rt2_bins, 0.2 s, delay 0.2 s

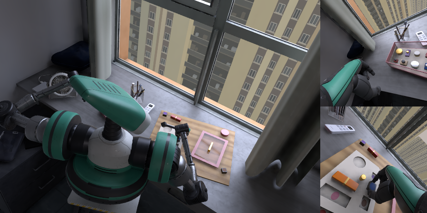R 473 -269 835, 0 -1 -100, 99 -12 1, 11, tips 15 30 124, 15 67 125, 7 44 65, -10 41 59, -21 41 53. L 453 282 1030, 0 -1 -100, -99 -17 0, 23, tips 15 -21 124, 15 -73 126, 7 -44 74, -10 -40 66, -22 -39 60. Base. Camera -625 -201 2046, 74 5 -67, 18 -98 13

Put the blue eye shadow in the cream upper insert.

0 128 128 128 128 128 128 220 128 127 128 128 130 128 128 128 128 128 128 128 128 128 128 128 128 128 128 128 128 192 128 128 128 128 128 128 128 128 128 128 128 128 128 128 128 128 128 128
